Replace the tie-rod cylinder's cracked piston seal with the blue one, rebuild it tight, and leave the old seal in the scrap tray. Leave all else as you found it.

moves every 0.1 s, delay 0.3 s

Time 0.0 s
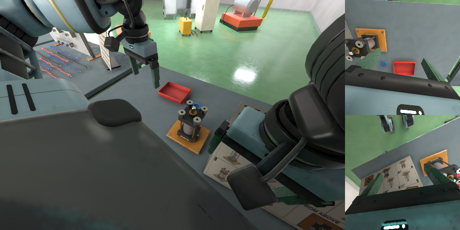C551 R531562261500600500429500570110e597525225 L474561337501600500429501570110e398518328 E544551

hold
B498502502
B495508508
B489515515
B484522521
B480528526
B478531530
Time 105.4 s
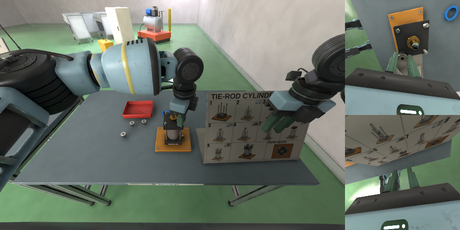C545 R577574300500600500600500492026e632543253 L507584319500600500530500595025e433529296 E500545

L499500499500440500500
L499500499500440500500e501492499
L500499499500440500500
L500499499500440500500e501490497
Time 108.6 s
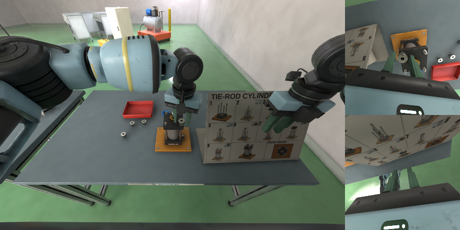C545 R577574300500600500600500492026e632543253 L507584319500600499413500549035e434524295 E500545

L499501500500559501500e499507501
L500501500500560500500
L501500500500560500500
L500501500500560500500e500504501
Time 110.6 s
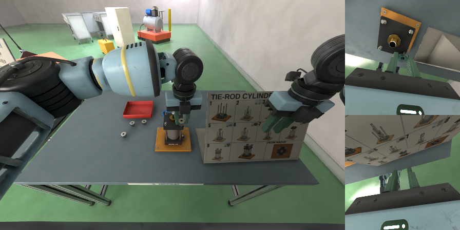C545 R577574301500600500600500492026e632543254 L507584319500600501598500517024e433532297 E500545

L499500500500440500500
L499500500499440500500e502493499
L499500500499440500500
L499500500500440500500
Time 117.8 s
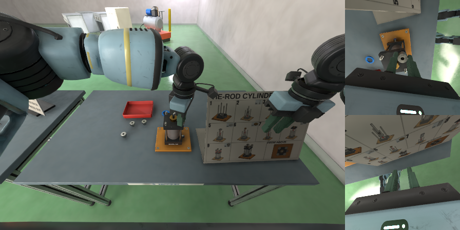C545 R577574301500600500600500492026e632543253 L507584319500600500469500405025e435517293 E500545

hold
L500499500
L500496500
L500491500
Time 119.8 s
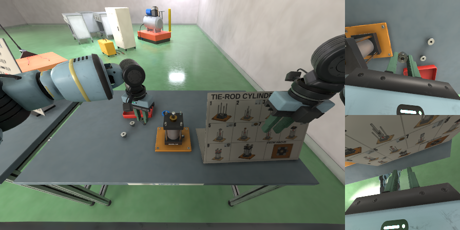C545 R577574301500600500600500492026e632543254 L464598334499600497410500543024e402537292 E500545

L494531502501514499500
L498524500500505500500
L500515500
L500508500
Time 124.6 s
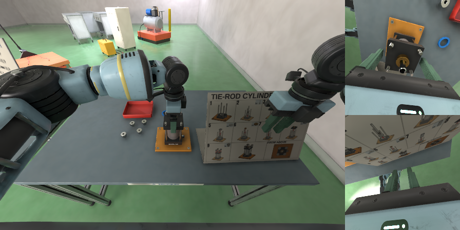C545 R577574300500600500600500492026e632543254 L500592327500600500502500600095e428536297 E500545

L500500500500500500491
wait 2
L500495500
L500489500
L500478500e499487498
L500470500e499482497
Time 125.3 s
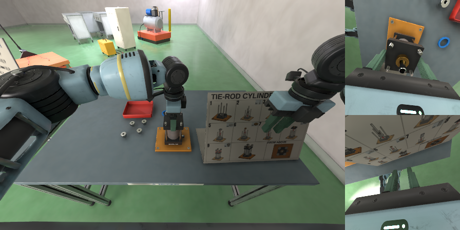C545 R577574300500600500600500492026e632543254 L499592327499600500502500600082e428536297 E500545

L500465500e501482497
L499466500e502483497
L492471500e494484496
L482481499
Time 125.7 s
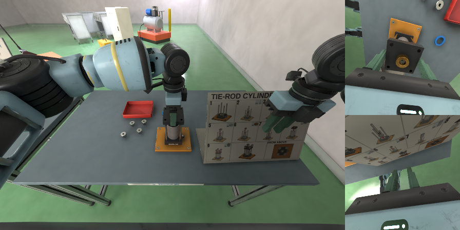C545 R577574300500600500600500492026e632543253 L499582327500600500502500600082e428531297 E500545

L466495498
L454508498500499500500
L447518498e451509490
L446523498
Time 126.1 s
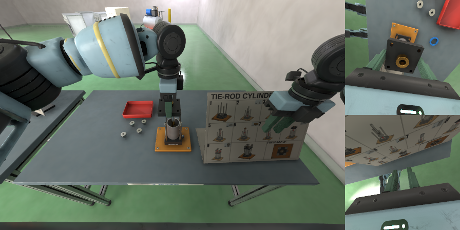C545 R577574300500600500600500492026e632543254 L494572327499600500502500600082e425526295 E500545

L447526498500501501500
L448529498
L448529499
L449530499499501500500e463513479
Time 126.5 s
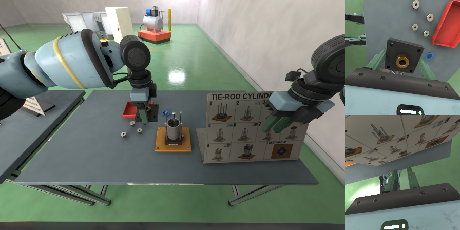C545 R577574301500600500600500492026e632543253 L471580326500600500501500600082e405530292 E500545

L449530499
L449529499500501500500
L448529498
L448528499
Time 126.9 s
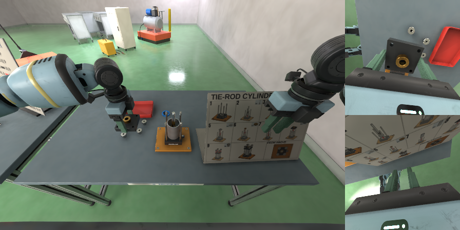C545 R577574301500600500600500492026e632543253 L449594326499600500503500600082e388537284 E500545

L448527499500499500500e476509475
L451527499e480507477
L463527499
L475528499
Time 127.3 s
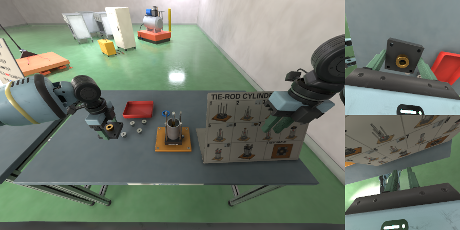C545 R577574301500600500600500492026e632543253 L427607326500600500504500600082e374544273 E500545

L487526499
L496521500
L500514500
L501506500
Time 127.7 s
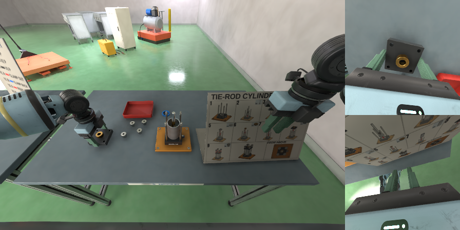C545 R577574301500600500600500492026e632543253 L412619326500600500503500600082e368548265 E500545

hold
L500501499500499500518
hold
L500501500500500500500
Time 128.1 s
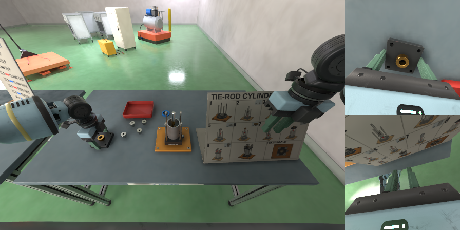C545 R577574301500600500600500492026e632543254 L412624326500600500503500600082e368551265 E500545

hold
hold
hold
L500495500
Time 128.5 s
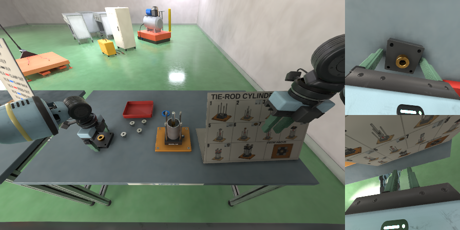C545 R577574301500600500600500492026e632543254 L412624326500600500502500600100e368551265 E500545

L501488500
L504478500
L510472500
L522470501e506487509
L535473502500500500475e513487517
L546474502500500499500e519490522
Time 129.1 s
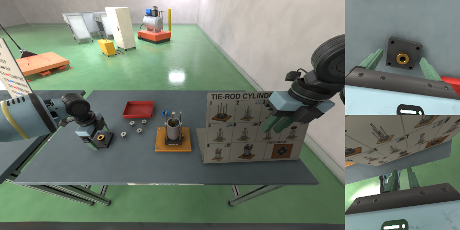C545 R577574301500600500600500492026e632543254 L413619326500600500502500600100e367549265 E500545

L553475502e524491526
L555477501e527490527
L554477501499501500500e532490528
L554474502e534487526
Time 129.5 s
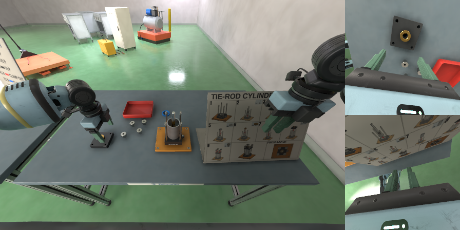C545 R577574300500600500600500492026e632543254 L423608326500600500502500600085e372544271 E500545

L554476501
L554476501
L554476501
L554476501e543484518
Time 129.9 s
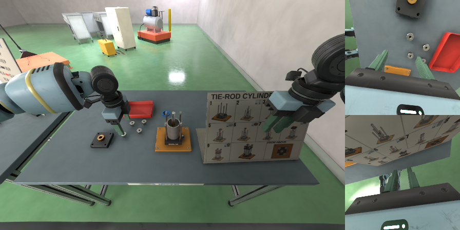C545 R577574301500600500600500492026e632543254 L447598327500600500503500600075e386539283 E500545

L554477501
L554478501501499500500
L552482501
L543493502
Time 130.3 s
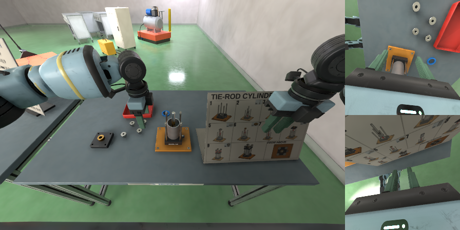C545 R577574301500600500600500492026e632543254 L470587326500600499503501600075e404534292 E500545

L532507501500500500500
L517524501e515509503
L506535501
L501535500
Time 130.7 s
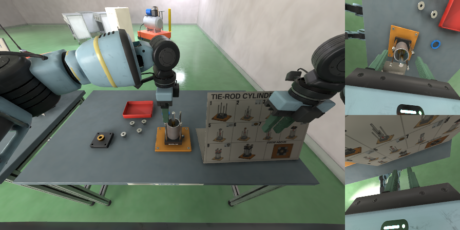C545 R577574301500600500600500492026e632543254 L495579327500600500502500600075e424530296 E500545

L500529500
L500520500
L500512500500500500474
hold
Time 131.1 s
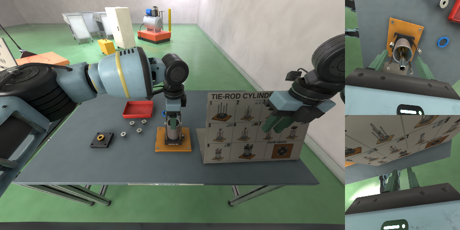C545 R577574300500600500600500492026e632543253 L500591327500600500502500600075e428536297 E500545

hold
hold
hold
L500500500500500500492
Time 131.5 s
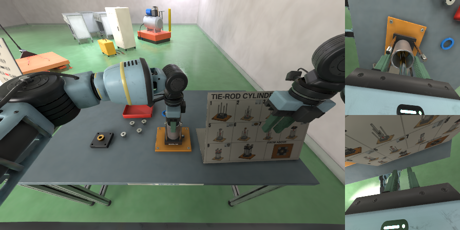C545 R577574300500600500600500492026e632543254 L499597327500600500502500600056e428539298 E500545

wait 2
L500493500
L500485500
L500472500e499483498
L500461500e502477498
L500454500e502477497
L500453500e503476496
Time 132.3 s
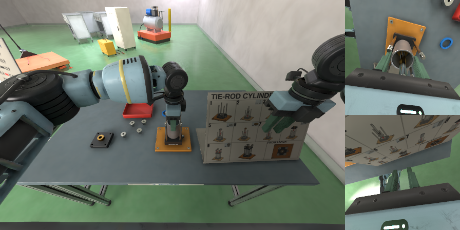C545 R577574300500600500600500492026e632543253 L499594327500600500502500600056e428538297 E500545

L500451500
L499453500
L495458502
L487466505
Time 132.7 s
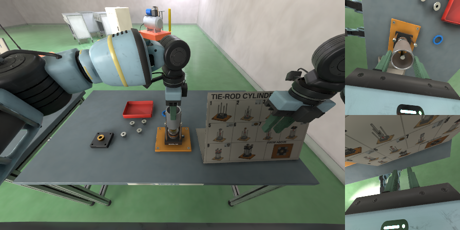C545 R577574301500600500600500492026e632543254 L499576327500600500502500600056e429528296 E500545

L473482509e483491496
L461498513500499501500e472499496
L454512515e465507496
L452521515500501500500e464513497
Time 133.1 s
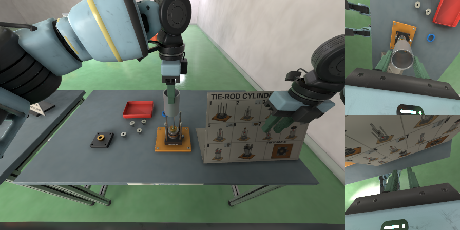C545 R577574301500600500600500492026e632543254 L497558328500600500502500600056e429520294 E500545

L452526515e463518496
L453529514e466517494
L454530513500501500500
L455531513
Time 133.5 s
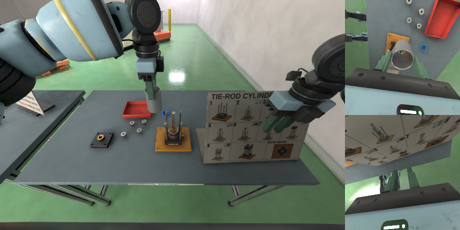C545 R577574300500600500600500492026e632543253 L478561334499600500502500600056e415522293 E500545

L455531513
L455531513
L455531513e478514490
L455530513e481514491
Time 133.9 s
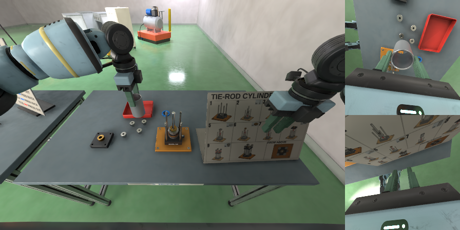C545 R577574300500600500600500492026e632543253 L458575340500600500504500600056e401530290 E500545

L456529512500499500500e484513492
L459529511
L470529509
L481530505500499501500
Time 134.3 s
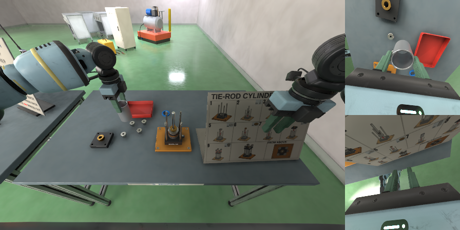C545 R577574300500600500600500492026e632543253 L439588346500600500504500600056e391537286 E500545

L492525502
L498520500
L500512500
L500506500
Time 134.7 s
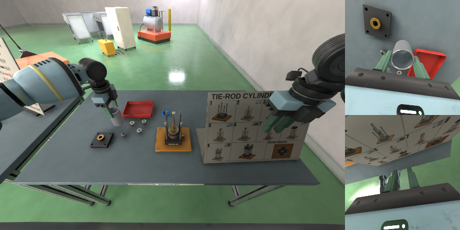C545 R577574300500600500600500492026e632543253 L426601350500600500502500600056e387543284 E500545

hold
L501501500500500500519
hold
hold
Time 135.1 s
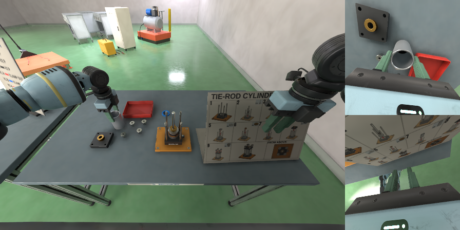C545 R577574300500600500600500492026e632543253 L425607351499600500502500600056e387546284 E500545

hold
hold
hold
R492500502500497500500 L500494500
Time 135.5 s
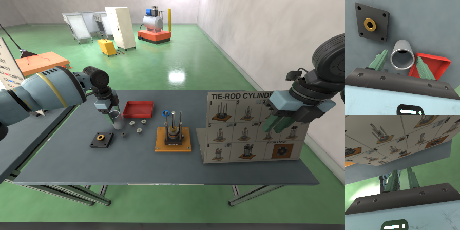C545 R577574300500600500600500492026e632543254 L425607351500600500502500600075e387546284 E500545

R481500503500494500500 L500488500500501500500
R466500506501491500500e484494524 L502480498500503501500
R454499509502489500500e476488531 L505476495501508503500e500484501
R447497511503488500500e470490536 L513479489502520509500
R444497513504489500500e464494538 L522487483503533515470
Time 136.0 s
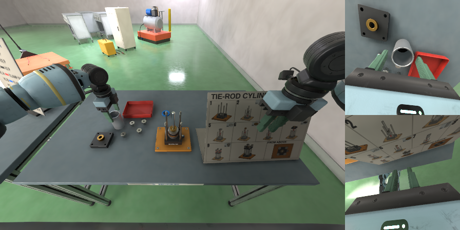C545 R571574301500600500600500498026e630543257 L425604351499600500503500600075e387545284 E500545

R443498514504489501500e461496536 L530495478506542518500
R444498516505489501500e458496533 L534498477511547519500
R444497517504487501500e456496530 L536498477515549517500
R444498518502484501500e454497527 L539499478517550515500
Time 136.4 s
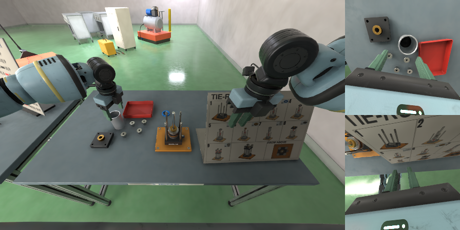C545 R548573307500600505599500515026e617540272 L432596345484598507539499592068e388539284 E500545

R445500520500479501500e451498524 L541498478520550511500
R446501521499475500500e450498520 L544498477521550507500
R449502522497472498500 L546498475522549503500
R454502521496470497500 L548497474523549498500
